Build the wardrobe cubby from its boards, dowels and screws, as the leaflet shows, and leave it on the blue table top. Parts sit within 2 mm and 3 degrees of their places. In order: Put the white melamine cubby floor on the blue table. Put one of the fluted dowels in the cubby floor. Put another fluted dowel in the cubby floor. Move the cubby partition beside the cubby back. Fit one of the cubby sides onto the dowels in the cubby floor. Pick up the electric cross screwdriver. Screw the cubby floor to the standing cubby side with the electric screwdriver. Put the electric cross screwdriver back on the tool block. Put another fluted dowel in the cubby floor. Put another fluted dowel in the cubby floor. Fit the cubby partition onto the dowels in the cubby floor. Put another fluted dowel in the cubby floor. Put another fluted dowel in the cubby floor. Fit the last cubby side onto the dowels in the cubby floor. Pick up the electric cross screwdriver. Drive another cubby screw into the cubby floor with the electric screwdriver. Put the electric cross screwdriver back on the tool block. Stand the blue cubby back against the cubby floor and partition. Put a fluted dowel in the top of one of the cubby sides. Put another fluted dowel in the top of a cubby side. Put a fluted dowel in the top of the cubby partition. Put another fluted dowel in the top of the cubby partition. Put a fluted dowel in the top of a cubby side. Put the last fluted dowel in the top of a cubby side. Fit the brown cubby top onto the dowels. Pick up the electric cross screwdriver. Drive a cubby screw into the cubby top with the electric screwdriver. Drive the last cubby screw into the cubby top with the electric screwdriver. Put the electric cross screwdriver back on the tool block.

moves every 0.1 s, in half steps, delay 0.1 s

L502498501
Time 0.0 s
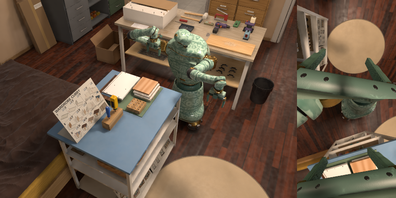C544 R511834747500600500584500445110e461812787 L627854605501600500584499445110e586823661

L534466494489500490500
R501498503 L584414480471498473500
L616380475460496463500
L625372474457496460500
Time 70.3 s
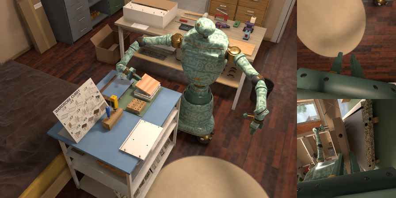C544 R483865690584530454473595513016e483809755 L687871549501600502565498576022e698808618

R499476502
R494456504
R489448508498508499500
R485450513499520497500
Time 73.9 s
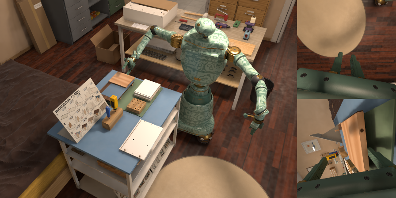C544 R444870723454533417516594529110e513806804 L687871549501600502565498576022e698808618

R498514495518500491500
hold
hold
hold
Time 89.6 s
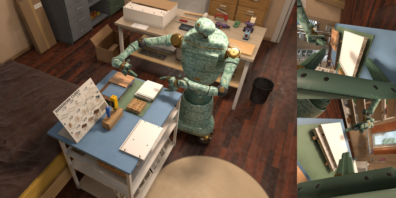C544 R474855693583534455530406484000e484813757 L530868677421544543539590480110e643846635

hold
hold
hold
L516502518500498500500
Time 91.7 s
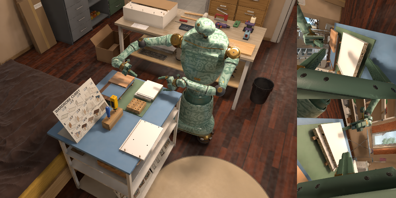C544 R474855693583534455530406484000e484813757 L527872683420544541539590481110e639850639

L479514512
L481510511
L481510511
L482508509501500503500
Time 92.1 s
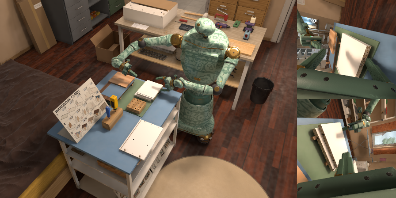C544 R474855693583534455530406484000e484813757 L522875685420544541539590481110e635850643

L493490506507502514500
L505476498511500523500
L506480496509498518500
L503490499
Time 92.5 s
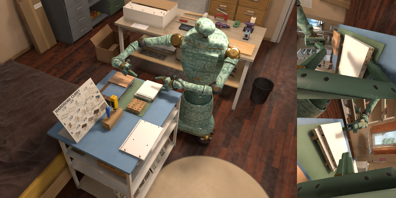C544 R474855693583534455530406484000e484813757 L520874686416532543529595486110e636852644

hold
L500498500500500500460
L500498500499500502460
L502498501499500502460
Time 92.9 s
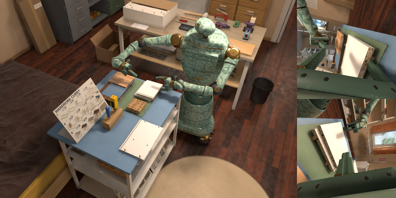C544 R474855693583534455530406484000e484813757 L520873686415531543528595487098e636852644

L502500501500500500460
L500498500500500500460
L500498500500500500470
hold
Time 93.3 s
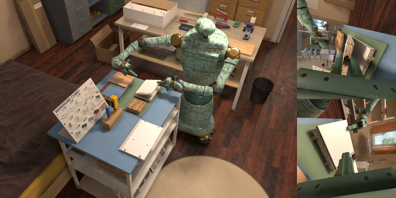C544 R474855693583534455530406484000e484813757 L520873686415531543527595487019e636852644

hold
hold
hold
hold
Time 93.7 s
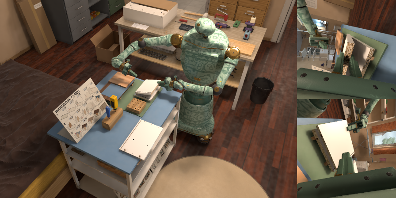C544 R474855693583534455530406484000e484813757 L520873686415531543529595487015e636852644

hold
L503494504
hold
L502494501
hold
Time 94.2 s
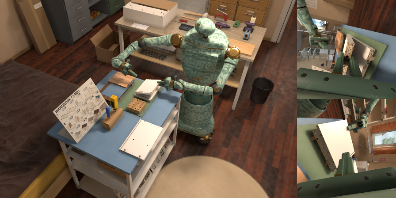C544 R474855693583534455530406484000e484813757 L520873686415531543529595487015e636852644

hold
R516478485498486508500 L504476500
R532460469499472517500 L508454497499502502500
R541464460501464522500 L515442487495506497500
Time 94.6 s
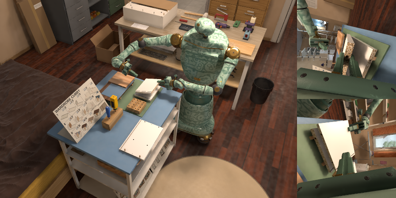C544 R476852691584538461535407487000e484812756 L520870686416532543529595487015e636852644

R543474456500460524500 L518438475491512491500
R541480455497458525500 L526452459484520482500
R539482454497458525500 L536466442477528474500
R542480453495460524500 L540472433474530470500
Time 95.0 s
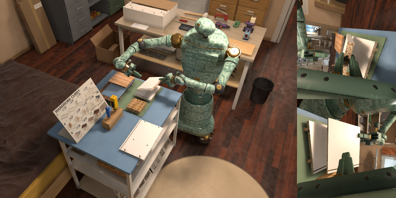C544 R485847681583554487554416501000e483811747 L525859679427546550538589474015e635840633

R543478451493460523500 L540470428474530470500
R540480452490458522500 L540468428472530474500
R539480450488458521500 L540468428469530477500
R539478450485460522500 L541470426466530478500
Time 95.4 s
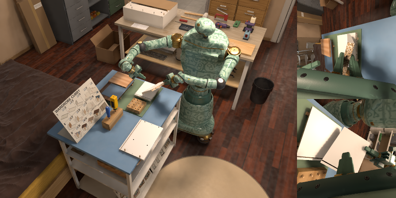C544 R494843670573568508564428525000e483808733 L534852663453570554547571447015e632819625

R539478450484460521500 L540468424465530479500
R540478448484460519500 L540466424465530481500
R541478446483460518500 L540466424465530481500
R542478444480460515500 L539466421464530483500
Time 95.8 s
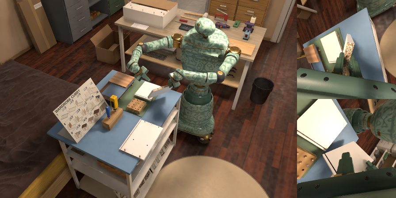C544 R502839658557580520563442552000e485803719 L543846646479589541541546421015e628803624

R542478444476460513500 L537464420460530486500
R542476443477460511500 L537464420459532489500
R542476443477460511500 L536468422460532490500
R543476441474460508500 L533490429466526493500
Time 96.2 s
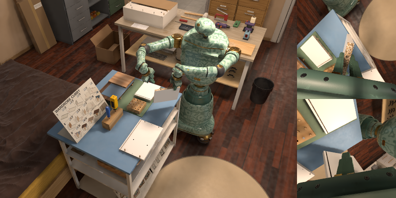C544 R511834645541589521547459578000e490798706 L551839629496599516522517404015e625791626

R544476439473460505500 L524514443474520494500
R544476439474462503500 L515514467485512495500
R547476438473462501500 L505502489
R549474439472460498500 L500496500499502502500
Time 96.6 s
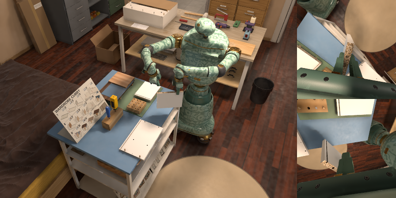C544 R521829631532594514521478595000e497793695 L556840619502600500510500400015e627790625

R548478441473462496500
R541502446477468498500 L502498501
R533524458481474498500
R517520477487486499500
